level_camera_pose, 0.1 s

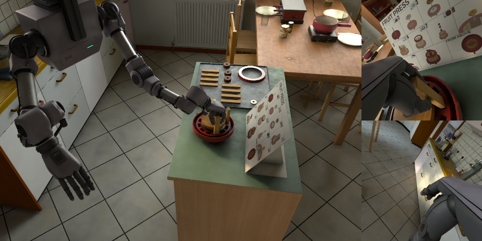R -347 747 548, 0 100 0, 78 0 -62, 96, tips 15 -12 123, 26 105 124, 5 106 125, -16 106 122, -40 102 103. L 154 1000 1078, 2 100 2, -95 3 -32, 11, tips 15 -28 125, 22 -64 126, 5 -45 64, -12 -43 57, -28 -40 52. Base. Camera 1929, -2 67 74, 100 3 0
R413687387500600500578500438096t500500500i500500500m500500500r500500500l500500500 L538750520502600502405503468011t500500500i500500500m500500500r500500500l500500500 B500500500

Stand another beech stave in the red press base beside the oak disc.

L538751520502600502405503468000t502491498i499508498
